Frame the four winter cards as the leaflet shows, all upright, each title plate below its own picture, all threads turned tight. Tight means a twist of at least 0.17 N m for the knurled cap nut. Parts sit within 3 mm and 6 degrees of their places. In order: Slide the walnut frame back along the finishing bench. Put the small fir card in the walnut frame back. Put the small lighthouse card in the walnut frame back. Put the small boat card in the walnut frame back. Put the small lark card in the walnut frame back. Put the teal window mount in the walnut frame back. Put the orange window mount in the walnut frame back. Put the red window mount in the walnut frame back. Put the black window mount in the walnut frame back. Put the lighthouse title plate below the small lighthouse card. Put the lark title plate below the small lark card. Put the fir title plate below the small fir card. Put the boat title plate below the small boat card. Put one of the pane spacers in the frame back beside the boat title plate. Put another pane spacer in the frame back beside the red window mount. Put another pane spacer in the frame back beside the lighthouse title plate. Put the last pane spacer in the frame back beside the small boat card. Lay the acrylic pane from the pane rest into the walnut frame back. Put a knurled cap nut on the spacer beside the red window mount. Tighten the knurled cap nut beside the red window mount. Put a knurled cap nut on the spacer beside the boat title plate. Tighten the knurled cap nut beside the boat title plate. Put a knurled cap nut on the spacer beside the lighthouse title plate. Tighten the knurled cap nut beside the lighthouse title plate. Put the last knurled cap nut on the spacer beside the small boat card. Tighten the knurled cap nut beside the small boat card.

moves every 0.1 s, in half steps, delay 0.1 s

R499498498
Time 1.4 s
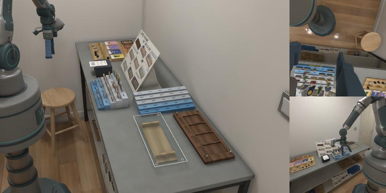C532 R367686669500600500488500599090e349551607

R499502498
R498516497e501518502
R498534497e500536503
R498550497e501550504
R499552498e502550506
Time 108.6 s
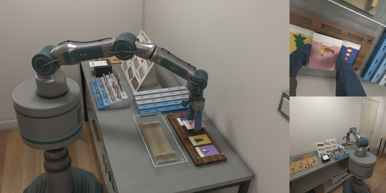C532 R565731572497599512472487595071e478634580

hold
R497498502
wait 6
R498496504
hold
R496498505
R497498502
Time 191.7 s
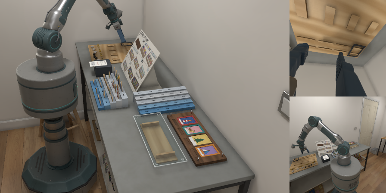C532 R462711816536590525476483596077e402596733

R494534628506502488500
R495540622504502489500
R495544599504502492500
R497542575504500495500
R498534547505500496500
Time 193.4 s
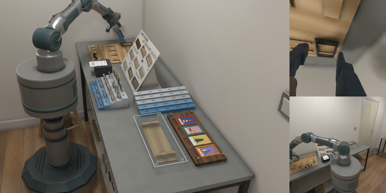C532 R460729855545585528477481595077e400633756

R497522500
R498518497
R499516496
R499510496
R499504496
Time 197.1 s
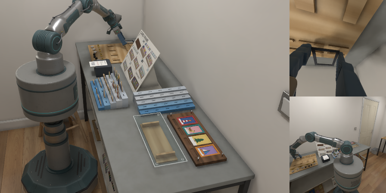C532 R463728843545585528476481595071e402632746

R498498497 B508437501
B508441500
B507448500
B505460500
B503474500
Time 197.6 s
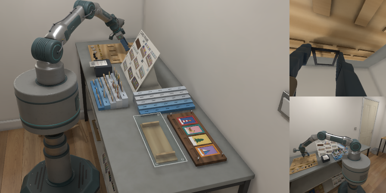C532 R470729814545585528476481595071e409633718

hold
hold
hold
hold
hold
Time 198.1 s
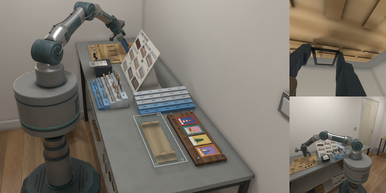C532 R471729811545585528476481595071e411633712

hold
hold
R493476488
R486452475
R475422451
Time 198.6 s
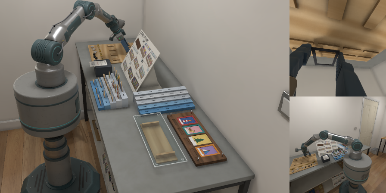C532 R471727809545585528476481595071e411631711

R465410428
R462402413
R462404403
R466410395
R469414390
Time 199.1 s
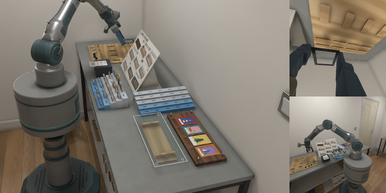C532 R463705790545584529475480595071e405603698

R474420387496500501500
R479426383
R487430377496502501500
R491434373
R497440371
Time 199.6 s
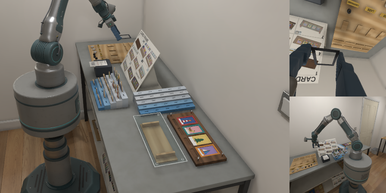C532 R458686762545585528475481595071e398579674

R505446371
R511452369
R518458368496500501500
R524466366
R531472369
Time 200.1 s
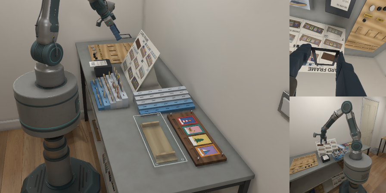C532 R461674729545585528475482595071e391566648

R537478367
R542482367497502500500
R549490370
R555496370
R559502372
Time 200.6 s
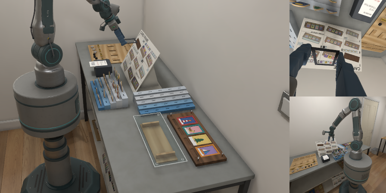C532 R471671697545585527475483595071e384562629

R561506373
R565510375
R569514377496502498500
R571520378
R572524380
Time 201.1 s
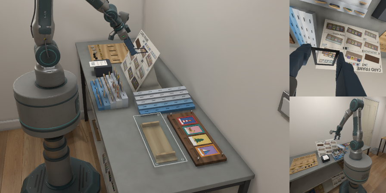C532 R487673667545585526475484595071e385561625

R573528381497500500500
R574530383
R574534386
R574536386496502498500
R575538387
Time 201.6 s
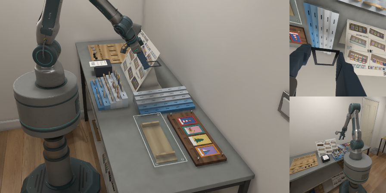C532 R506681638544586526474484595071e402564622

R576540389
R578542391
R576542392
R573544391
R573546391
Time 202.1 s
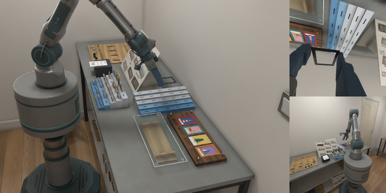C532 R527693608544586525475485596071e427576609

R573548391
R573548394
R571550395496502498500
R568552395
R567556393
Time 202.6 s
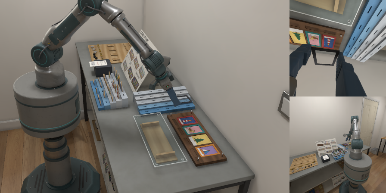C532 R543705584544586524475486596071e441590597

R566558395499500498500
R562560397
R556560402
R544558419
R532550436
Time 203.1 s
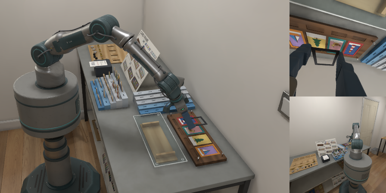C532 R559720559544587524474487596071e455614581

R520538460
R512528476
R506520491
R502512496
hold
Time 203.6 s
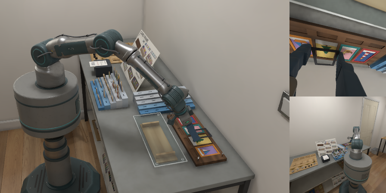C532 R563729551544586524475487596071e459629575

R497498500
R497498502499500498500
hold
hold
hold
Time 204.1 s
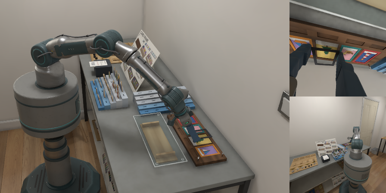C532 R563729550545586523475488596071e459629575

hold
hold
R498496504
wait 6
R498508504
R500520503
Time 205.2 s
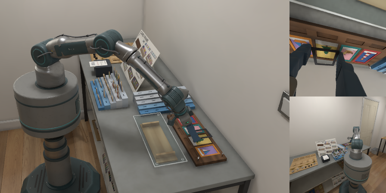C532 R563730551545586523475488596071e459629575

R500526503
R498522501
R497512502500500500500
R497508502
hold
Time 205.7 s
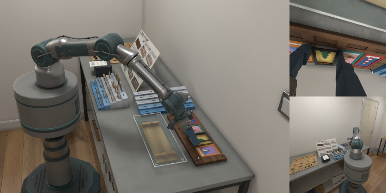C532 R564735551545586523475488596071e460633575

hold
hold
R497498502500500500503
hold
hold
hold
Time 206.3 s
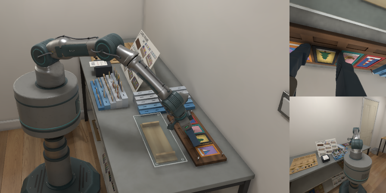C532 R564736551545586523475488596074e461633575

R504496505
R514496509
R526496511
R531496511
R530498510
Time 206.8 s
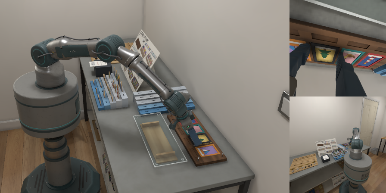C532 R567736552545586523475488596074e463638576

R522496509
R515498506
R512498506
R508496504
R507496500
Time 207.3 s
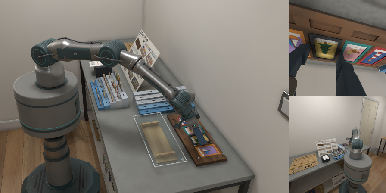C532 R572736553545587523475488596074e464642577

R506498495
R505496494
R505486496
R500470500
R498458501
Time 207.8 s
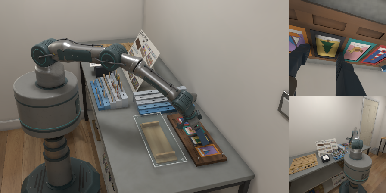C532 R575735552545586523475487596074e465646577

R497458502
R497468502
R497478502
R497486502
hold
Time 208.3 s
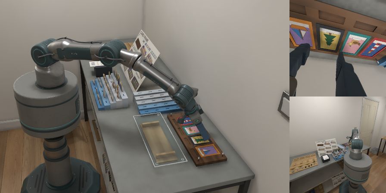C532 R575728552545586523475487596074e464641577

hold
hold
R485482514
R470466530500500500487
R443456561500498503500
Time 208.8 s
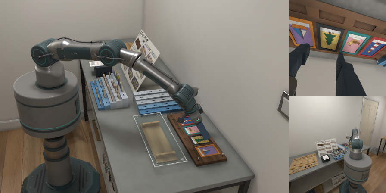C532 R574727553545586523475487596074e464639577

R420464586499498506500
R408472603499498508500
R407476609499500508500
R410480609499500508500
R411482611499498508500
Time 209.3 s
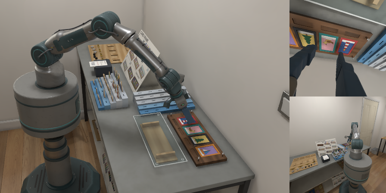C532 R556719573542588522475488596061e455609588

R412482612499498508500
R412480612500498510500
R413480614
R413480614500498507500
R414480615499498508500
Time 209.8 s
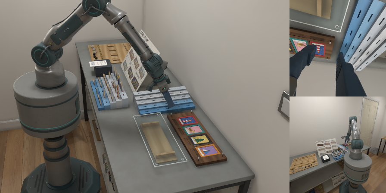C532 R534714600537590522475487596061e444590603

R417480616499498508500
R420480616499498508500
R420480616502498509500
R420478616502498509500
R420478616500498507500
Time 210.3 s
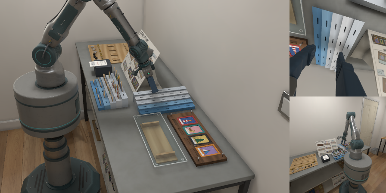C532 R514710629531593521475487596061e431578618

R423478617500498507500
R423478617500498507500
R426478617499498508500
R424478618499498508500
R425480620499500508500
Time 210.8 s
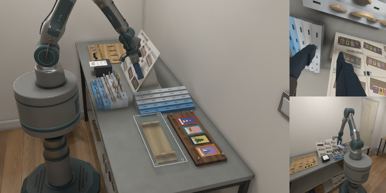C532 R494705658526595520475487596061e418571631

R427480619500500507500
R428480620502498509500
R428482620502498509500
R428484620502498509500
R429486622502498509500
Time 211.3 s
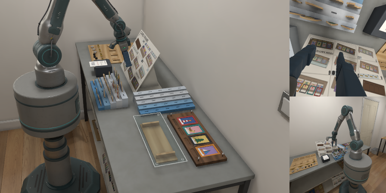C532 R475701688520596519476487596061e408569642

R429488622500498510500
R431490623499498508500
R431492623499498508500
R432496622502498509500
R433502624503498510500
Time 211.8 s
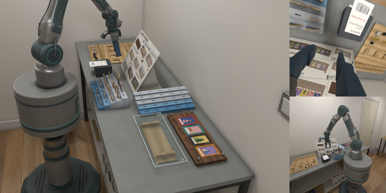C532 R458699718513598517476487596061e404571654

R433508624500500510500
R433516624500500510500
R435524622500498510500
R438538617501498512500
R440550613501498512500
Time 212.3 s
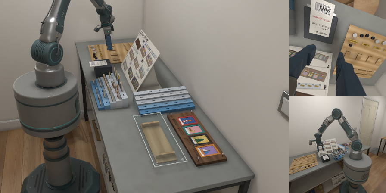C532 R439703752505599515476486596061e402582677

R446568604500498510500
R452578592500498510500
R464582568
R477574545504500505500
R487556522
